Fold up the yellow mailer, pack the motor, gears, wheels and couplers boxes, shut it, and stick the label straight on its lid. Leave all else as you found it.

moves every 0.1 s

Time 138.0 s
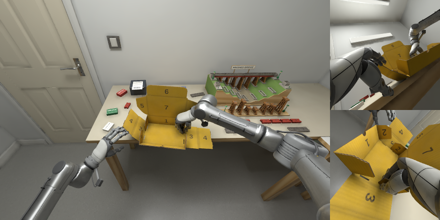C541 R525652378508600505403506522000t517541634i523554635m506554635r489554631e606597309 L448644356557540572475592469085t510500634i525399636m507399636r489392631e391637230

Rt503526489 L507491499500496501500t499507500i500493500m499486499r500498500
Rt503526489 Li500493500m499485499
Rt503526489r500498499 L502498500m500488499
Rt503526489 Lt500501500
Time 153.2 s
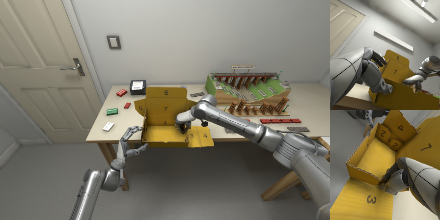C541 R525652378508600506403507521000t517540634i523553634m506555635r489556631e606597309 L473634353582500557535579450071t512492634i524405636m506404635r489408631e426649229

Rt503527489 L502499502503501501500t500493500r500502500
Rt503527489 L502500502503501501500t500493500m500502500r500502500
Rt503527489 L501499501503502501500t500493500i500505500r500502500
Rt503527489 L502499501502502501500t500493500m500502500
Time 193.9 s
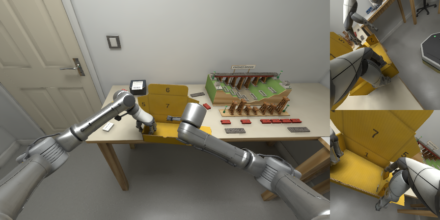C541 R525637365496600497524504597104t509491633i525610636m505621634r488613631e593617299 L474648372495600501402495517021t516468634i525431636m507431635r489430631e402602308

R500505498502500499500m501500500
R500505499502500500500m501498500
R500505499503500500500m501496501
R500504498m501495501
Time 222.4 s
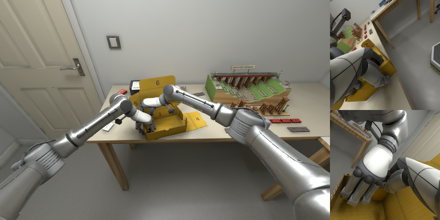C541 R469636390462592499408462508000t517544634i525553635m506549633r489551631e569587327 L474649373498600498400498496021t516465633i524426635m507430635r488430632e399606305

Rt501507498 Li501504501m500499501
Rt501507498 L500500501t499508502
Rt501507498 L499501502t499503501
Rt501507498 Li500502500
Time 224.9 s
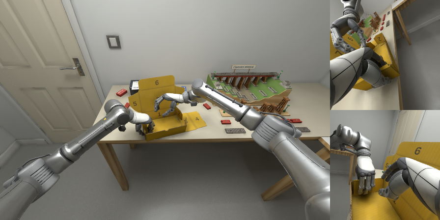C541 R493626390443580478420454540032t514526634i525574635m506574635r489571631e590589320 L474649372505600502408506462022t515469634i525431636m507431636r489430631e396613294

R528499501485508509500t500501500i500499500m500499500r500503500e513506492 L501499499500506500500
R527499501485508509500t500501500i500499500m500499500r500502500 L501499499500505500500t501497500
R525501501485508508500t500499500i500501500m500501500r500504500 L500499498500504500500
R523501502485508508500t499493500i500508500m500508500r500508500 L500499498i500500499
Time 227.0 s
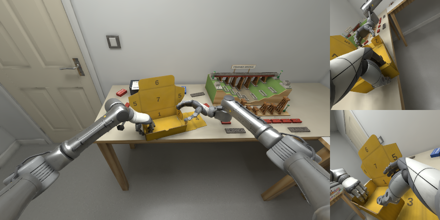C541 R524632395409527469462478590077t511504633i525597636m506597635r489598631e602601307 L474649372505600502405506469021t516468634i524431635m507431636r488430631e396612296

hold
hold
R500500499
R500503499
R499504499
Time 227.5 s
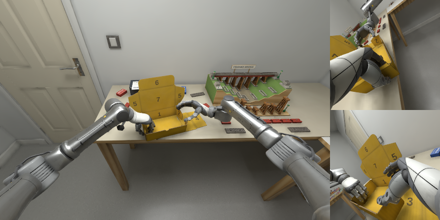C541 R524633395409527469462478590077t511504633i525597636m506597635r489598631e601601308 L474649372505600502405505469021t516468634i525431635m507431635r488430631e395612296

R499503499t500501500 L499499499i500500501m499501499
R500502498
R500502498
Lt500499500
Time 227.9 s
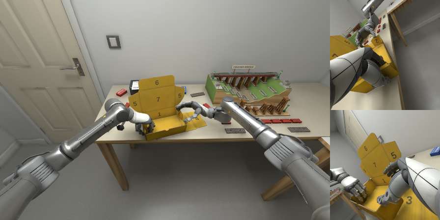C541 R524634395409527468462478590075t511506633i525597636m506597635r489598631e600602308 L474648372505600502405506469021t516467634i525431636m506431635r488430631e395612296

Li499501499
Rt500499501r500499500 Lm501502500
R500502499i500499500m500499500r500498500
Li500501499
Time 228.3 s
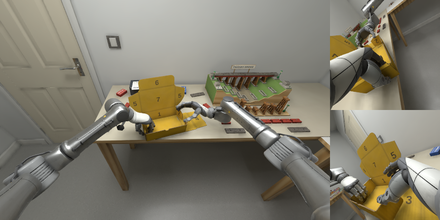C541 R524634395409527468462479590075t511506634i525597636m506597635r489598631e600602308 L474649372505600502405506469021t516468634i524431636m506431635r488430631e396612296

Rt500501500i500498500m500498500r500497500 Lt500499500
Rt500507500i500497500m500498500 Lm500501499
R500503498t501518499i499491500m500495500r499498500
R500502498t501527496i499485499m500492499
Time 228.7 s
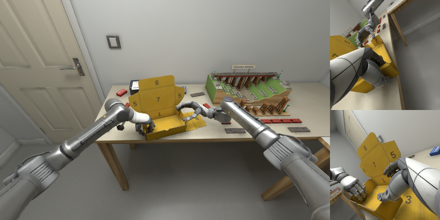C541 R524635395409528469462478590058t513517634i524591636m506593635r490597631e600602308 L474649372505600502405506469020t516468634i525431635m507431635r488430631e396612296

Rt500516498i499490500m500494500
Rt498490500i501502500m500498500r499493500
Rt496479502i501510501m500504501r498496500
Rt497480501i501511500m500506500r498497501
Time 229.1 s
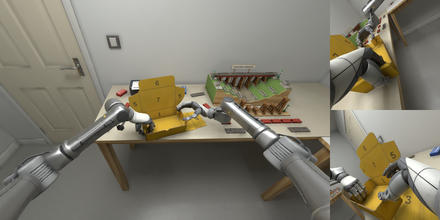C541 R524635395409528469462478590061t513514634i525590636m506591635r490594631e600602308 L474649372505600502405505469020t516468634i525431635m507431635r488430631e395612296

Li501500500m500501500
Rt499493500r498500501
R500499499500500500500t499494500
Li500500501m500501500
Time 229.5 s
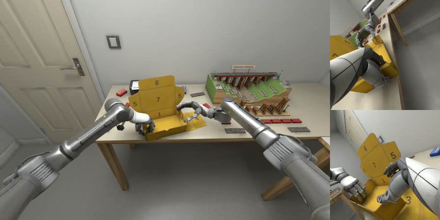C541 R525634395409528469462477590072t511507634i525595636m506595635r488596632e600602308 L474649372505600502405506469021t516468634i526431635m507431635r488430631e395612296

R499500498t499496499r499499500
Lt500500501
Rt500498499
Li499500499
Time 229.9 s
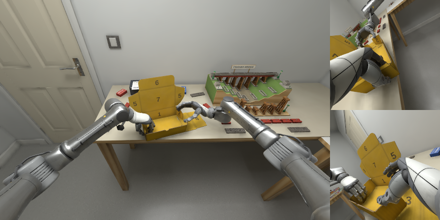C541 R524634395409528469462477590073t511506633i525595636m506595635r488596632e600602308 L474648372505600502405506469021t515468635i525431636m507431635r488430631e395612296

Rt500499500r500499499 Lt500500499
Rt500499500
R499503498
R499505498499500500500t500502500i500499500m500499500 L500500499
R499505498t500505500i500498500
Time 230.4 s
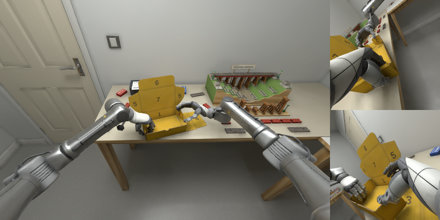C541 R524635395409528469462478590072t511507634i525595636m506595635r489596631e600602308 L474649372505600502405506469022t515468634i524430635m507431635r488430631e396612296

R499505499t500510500i499495500m500497500 L500500500
Rt500509500i499494500m500496500r499498501
R500504498t500505500i500496500m500497500
R500504498t499500500i500499500m500499500 Lm499501499
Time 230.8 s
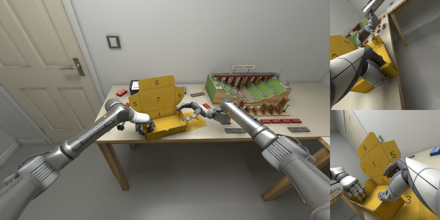C541 R524635395409528469462478590057t513517634i525589636m506591635r491596631e599602309 L474649372505600502405506469022t515468634i524430635m507431635r488430631e396612297

Rt499498500i500501500r498497500
Rt499495500i500502500m500501500
Rt499494500i500503500r498497500 Lt500499500
R500504498t499494500 Lt500495499i500502500m501501500r500504500
Rt499493500r498497501 Lt501490498i500504499m501502500r500505500
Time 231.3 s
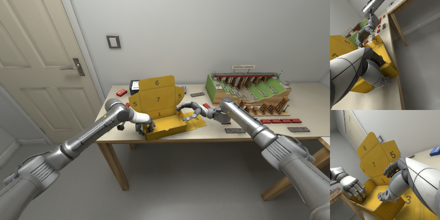C541 R524635396409528469462478590061t513515634i525592636m506592635r491595631e599602309 L474649372505600502405506469021t516468634i524431635m506431635r488431631e396612297

Rt499493500r497496501 Lt501489497i500506498m500503499
Rt499492500 Lt500491498i500504499r500501500
Rt499493500i500499500m500499500r497495500 Lt500494499i500502500r500501500
Rr497496500 Lt500497499i500499500
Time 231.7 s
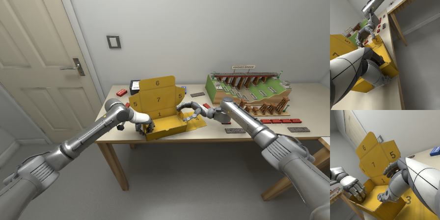C541 R524635396409528469462478590064t512512634i525592636m506592635r490593631e599602309 L474649372505600502405505469015t516465634i525434634m506433634r488433631e396612297

R500506498t500497500r497498500 Lt499498500m500500501
Rt500503500i500499500r498499500 Lt499499500i500498501m500499501
Rt500508500i500496500m500498500r499499500 Lt499499500i500499501
R500506498t501511499i500494500m500497500
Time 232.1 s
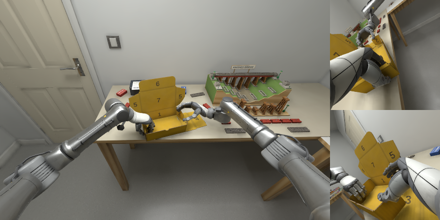C541 R524635396409528469462478590059t513515634i524590636m506591635r490591631e599602309 L474649373505600502405506469019t516467634i525432635m506432635r488433632e396612297

Rt500508499m500496500r498498500 Lt500499500
R500505498t499502500 Li500499500
Rt499498500r498498500
R500505499t499496500 Lt500499499
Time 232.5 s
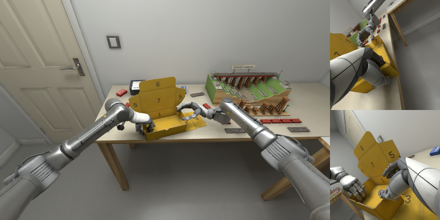C541 R524636396409528469462477590048t514522634i524585636m506587635r491591631e599603309 L474649373505600502405506469020t516468635i525432635m506432635r488433632e396612297

Rt499494500i500502500m500501500
Rt499492500r498498501
R500505498t499492500 Lt500499500
Rt499491500r498498501
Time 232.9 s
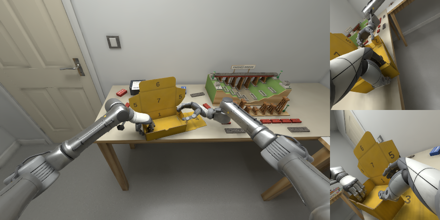C541 R524636396409528469462478590051t514520634i525587636m506588635r491590631e598603309 L474649373505600502405506469020t516468634i525431635m506432635r488433632e396612297

Rt499491500
Rt498491501r497497500
Rm500499500r497496500
Rt499492500
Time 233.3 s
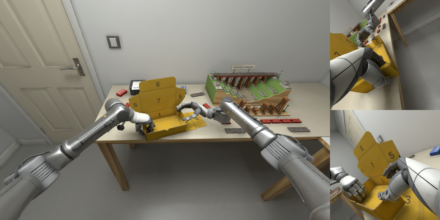C541 R524636396409528469462478590054t513517634i525587636m506588635r491589631e598602309 L474649372505600502405506469020t515468634i525431635m506432635r488433632e396612297

R500507497t499493500i500499500m500498500r496495500
R500508497
Rr496496500
R499508497499500500500r496497500
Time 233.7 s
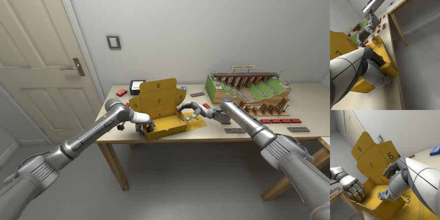C541 R524636396409528468462478590054t513517634i524586636m506586635r490585631e598602309 L474649373505600502405506469020t516468634i525431635m506432635r488433632e396612297

Rr496498500
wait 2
Rr496499500
Rt499493499
hold
Rr496500500
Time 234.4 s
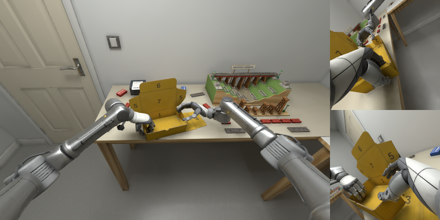C541 R524635396409528468462478590054t513516634i524586636m506586635r489585631e598602310 L474649373505600502405506469020t516468634i525431635m506432635r488433632e396612297

hold
R500509498
Rt499493500r497500501 L500500500
L500500501
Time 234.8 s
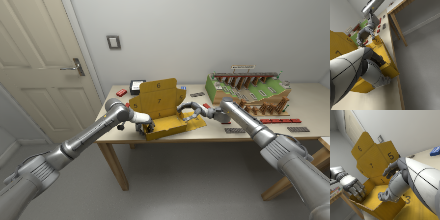C541 R524636396409528468462478590055t513516634i524586636m506586635r488586631e598602310 L474649373505600502405506469020t516468634i525431635m506432635r488433632e396612297

hold
hold
R499509498500500501500t499497501r498500500
R499510498t500500501i500498500m500499500r499499500
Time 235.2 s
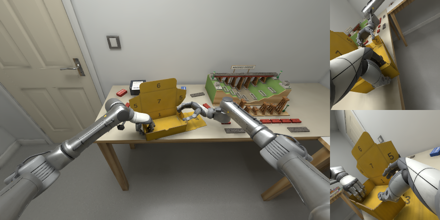C541 R524636397409528469462477589053t513517634i524586636m506586635r489585631e598602310 L474649373505600502405506469020t515468634i525431635m506432635r488433632e396612298

R499510498500500501500t500505500i500497500
R498510497501500501500t501510498i500493499m500496499r499499500
R498510498501500501500t500509498i500493499m500495499 L500500500
R499509498501500501500t500503499i500495499r498499500
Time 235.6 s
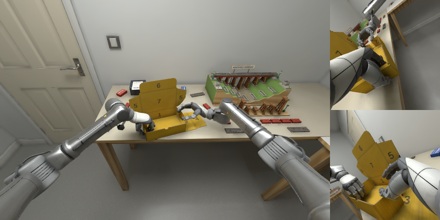C541 R524637396409528470462474589035t515529632i524579635m507582634r492585631e596603310 L474649373505600502405506469020t515468634i525431635m506432635r488433632e396612298

R499508499t499497500i500499500m500499500r498499500
R500509499500500501500t498492502i500502501m500501501
R500509499500500501500t498489502i500504501r497499500
R500510499501500501500t498489502r498499500
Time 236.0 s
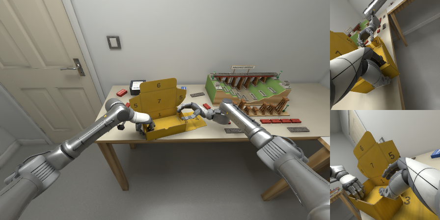C541 R524637397409528470463472588037t515528633i524580635m507582635r491584631e596604310 L474648373505600502405506469020t515468634i525431635m506432635r488433632e396612298

Rt498488501
Rt498487501r498499501
Rt498486501r498498501
Rt497485500r497498501
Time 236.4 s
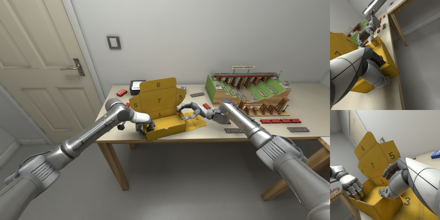C541 R524637397409528471463471588041t514525634i524582635m507582635r491584631e595604310 L474649373505600502405506469020t515468634i525431635m506432635r488433632e396612298

Rt497484500
Rt497484500
Rt497483500r496498500
Rt497483500
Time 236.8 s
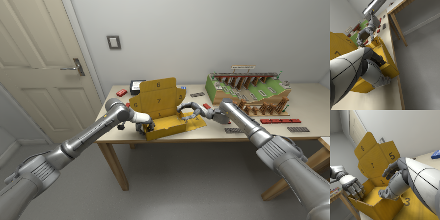C541 R524636397409528471463471588043t514523634i524582635m507582635r490583632e595604311 L474649373505600502405506469020t515468634i525431635m506432635r488433632e396612298

R500512497t497482500r496498500
hold
Rt497483499r496499500
Rt497483499
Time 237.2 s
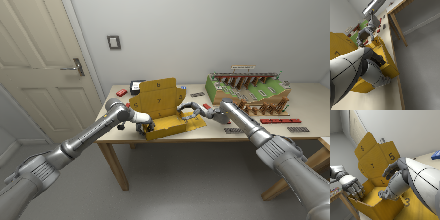C541 R524636398409529471462471588045t514521634i524582635m507582635r489583631e595604311 L474649373505600502405506469020t515468634i525431635m506432635r488433632e396612298

hold
Rt497482499
Rt497482499
R499513496499500501500r497500500 Lt500495499i500502500
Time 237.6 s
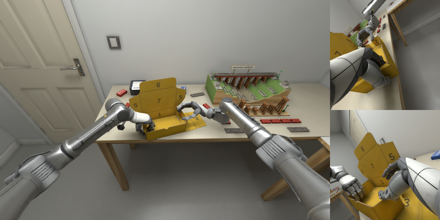C541 R524636398409529470462471588046t514520634i524582635m507582635r488582631e595603311 L474649373505600502405506469020t515468634i525431635m506432635r488433632e396612298

R499514495t498488500i500499500r499500500 Lt502482494i499509497m500504498r500503499
R499514495499500501500t499504499i500494499m500497499r500501500 L500501500t504468487i498517494m500509496r500505498
Rt501515497i500489498m500494499 L500501500t505461481i497520491m500511495r501506498
R499513496499500501500t501520496i499488498m500494499 L501500500t504465483i498515494
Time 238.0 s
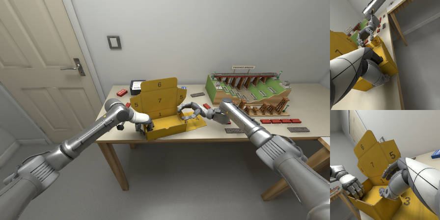C541 R524637397409529470462472588029t516531632i524574634m507579634r491584631e596604311 L474649373505600502405505469004t517459632i523439633m506438632r489437630e396612298

Rt500509499i500496500m500498500 L502500500500501499500t503468484i498514494m500506498
R500509499498500501500t498498501i500503501m500501500 Lt503469485i499515494m500507498r500503499
Rt497490502i501507501m500503500 L501500500t502469484i499516493
Rt497488502i500506500 Lt502469484
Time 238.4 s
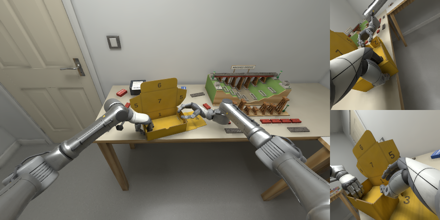C541 R524637397409529471462470588024t517537631i525576635m507579634r492585631e595604310 L474649373506600502405506470003t517458632i525439633m507438633r489438630e395612297

Rt497487502i500505500m500503500 L501500500t502469484m499508496r500504499
Rt497487503m500502501 L501500499500500499500t502469484
Rt497486503i500503501 Lt502469484
Rm499501501 Lt502469484
Rt497487502 Lt502470484i497515493r500504498
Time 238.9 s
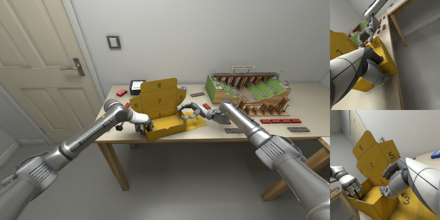C541 R524637397409528470462471588032t516534632i524581636m506582635r492584631e595604310 L474649372507600502405507470003t517458632i525439633m506438633r489438630e395612296

Ri500501500 Lt501470484
Rm500501500 Lt501470485
Rt498487502 Lt501470485
Lt501470485
Lt501470485m500509496
Rt497486502 Lt501470485
Lt501470485
Lt500470485
Lt500470485m500509495
Lt500471485i498515494
Lt500471485
Lt500471486r500505498
L501501500500500503500t500471486
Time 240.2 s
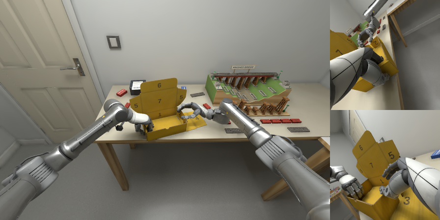C541 R524637397409528470462471588033t516533632i524582635m507582635r492584631e595604310 L474649372506600502405506470003t517458632i525439634m506438633r489438630e395612296

L501501500499500505500t499471486i497514494
L501501501498499506500t499471486
L501501501498499506500t499471486
L501501501498500506500t499471486
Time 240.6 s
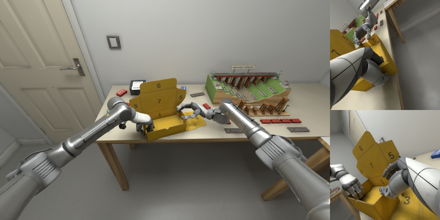C541 R524637397409528470462471588034t516532633i524582635m507582635r491584631e595604311 L474649372499600499405498469003t517459632i524439634m506439633r489438630e397610299

L501502501498500506500t500468485i498516494m499512495
L501501501499500506500t500468485
L501502501499500506500t500467484
L501503501498500506500t500467484
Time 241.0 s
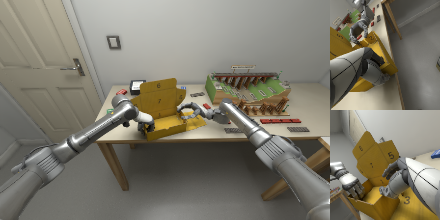C541 R524637397409528470462471588034t516532633i524582635m507582635r491584631e594604311 L474650373490599497405490470003t517459633i525440634m506440633r489440630e399608303

L500503501498500506500t500466483i497514494
L500503501498500506500t500466483m500510495
L500504501498500506500t499466483
Lt499466483
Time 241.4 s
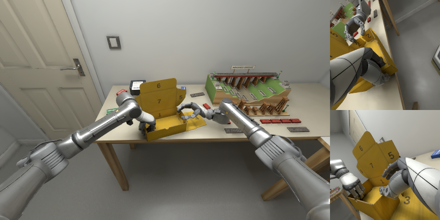C541 R524637397409528470462471588034t516532633i524582635m507583635r491584631e594604311 L474650373481598494406480471003t517460633i523441633m506440632r489440629e402606306

L499503500t499475489i499510496m500507496r500502499
L499503500500499500500t499492497i500503499m500502499r500501500
L500502501500499499500t500501500i500499500m500499500r500499500
L500501501501500498500
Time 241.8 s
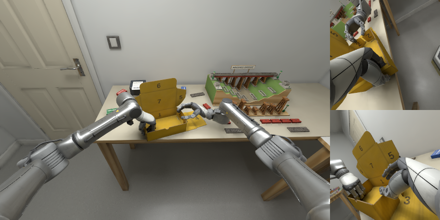C541 R524637397409528470462471588034t516532633i524582635m507583635r491584631e594604311 L474650373482598494407481470006t517462633i524440633m506440632r489440629e402606306

L501500500501500497500i500498500m500498500r500498500
L501499500501500497500t500499499r500498500
L502499500501500497500t500501499i500496500m500496500r500496500
L502498500501500497500t499506500i500491501m500491502r500492501
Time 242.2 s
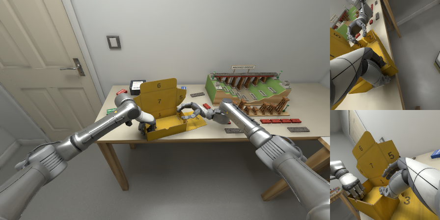C541 R524637397409528470462471588034t516532633i524582635m507583635r491584631e595604311 L475649373486599496406485470012t516465634i524437634m506437632r489438629e401607305

L502498501t499509500i501486502m500486503r500490502
L502499501500500498500t499508500i501486501m501486502r500491502
L501499500501500497500t499504501i501489501m501491502
Li501499500m501499500r500497500
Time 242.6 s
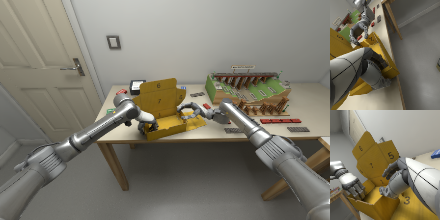C541 R524637397409528470462471588034t516532633i524582635m507583635r491584631e595604311 L476649373490599497405490470037t515474634i525420635m506421635r489426631e400608304

Lt500499500i500504500m500504500
Li500506500
Lt500499500m500504500
Li500503500
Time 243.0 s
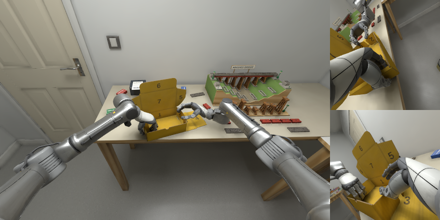C541 R524637397409528470462471588034t516532633i524582635m507583635r491584631e595604311 L476649373490599497405490470032t515473634i525425636m507425635r489426631e400608304

hold
Li500502500m500502500
hold
Lt500498500r500501500
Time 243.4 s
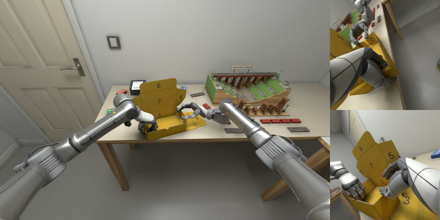C541 R524637397409528470462471588034t516532633i524582635m507583635r491584631e595604311 L476649373490599497405490470030t515473634i525426636m507426636r489426631e400608304

L499500500500500498500t501494500i500501500m500500499r500504500
L498499499501500496500
L497499499501500496500t501495500r500504500
L498499499501499496500t500493498i499507499m500503500r500504500
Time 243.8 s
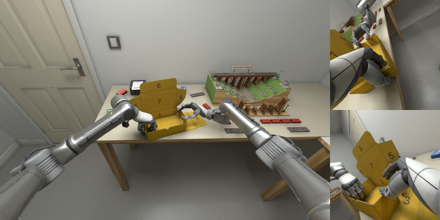C541 R524637397409528470462471588034t516532633i524582635m507583635r491584631e595604311 L475648372494600498405494470026t515468635i525426636m507426635r489429631e399609302

L498499499502499496500t502478492i498516495m500508498r500503499
L498499499502500495500t504465484i498523492m499512496r500506498
L498499499501500495500t504464482i498520492m499510496r500505498
L500499500501499495500t503467483i499513495m500508497
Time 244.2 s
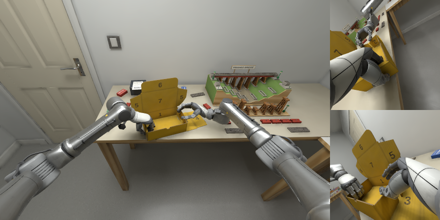C541 R524637397409528470462471588034t516532633i524582635m507582635r491584631e595604311 L474648372502600501405502468004t518457631i524438633m506437632r489435629e397611299

L502500500501500496500t502470486i498514495m500505499r500502500
L501499500502500496500t502471486i498515494
L501499500502500495500t502470485i498517493m500507498
L500499499501500495500t502469485i498518493m500509497r500502500
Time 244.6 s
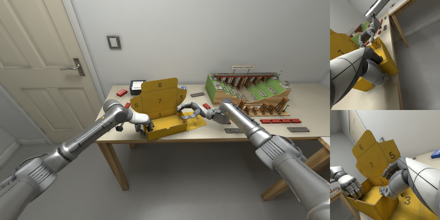C541 R524637397409528470462471588034t516532633i524582635m507583635r491584631e595604311 L474648372509600503406509468003t518457631i524437634m506437633r489435630e395613296

L500499499501500496500t501469485r500503499
L500499499502499496500t501470485i497519492m499510496
L500500500t501470484r500504499
Lt501470484
